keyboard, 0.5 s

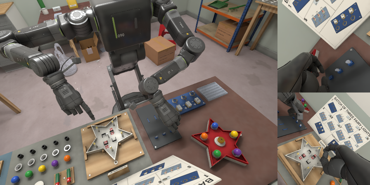R -273 469 340, 0 100 0, 67 0 -74, 0, tips 33 78 94, 29 110 121, 5 40 64, -10 38 59, -22 37 54. L 100 595 318, 31 95 0, -44 15 89, 2, tips 18 -34 106, 18 -60 108, 6 -43 74, -10 -40 66, -21 -39 59. Base. Camera 1420, -6 74 67, 100 8 0

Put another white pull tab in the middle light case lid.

L> a12 f11 s12
